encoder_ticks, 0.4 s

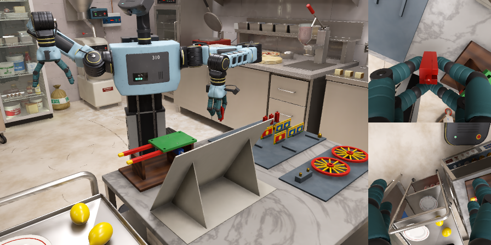R joints 44 132 -20 125 -48 97 104, 264 -394 365, 0 0 -100, 0 100 0, 112, tips 19 -66 131, 19 66 131, -19 66 131, -19 -66 131. L joints 100 68 -96 126 -83 93 16, 373 238 192, -5 1 -100, 74 -67 -4, 12, tips 18 14 130, 19 -14 131, -19 -6 127, -19 5 128. Torso joints 718. Base. Camera 1523 -227 645, -90 25 -37, 28 96 -2
2552,3548,1824,3469,1503,3149,3232,112,19,-66,131,19,66,131,-19,66,131,-19,-66,131,3189,2820,956,3483,1109,3101,2229,12,18,14,130,19,-14,131,-19,-6,127,-19,5,128,718,0,0,2048

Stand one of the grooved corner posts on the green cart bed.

2555,3549,1822,3470,1504,3150,3231,112,19,-66,131,19,66,131,-19,66,131,-19,-66,131,3169,2505,960,3321,1095,3054,2109,0,18,-1,123,19,10,119,-19,8,120,-19,-8,121,718,0,0,2048
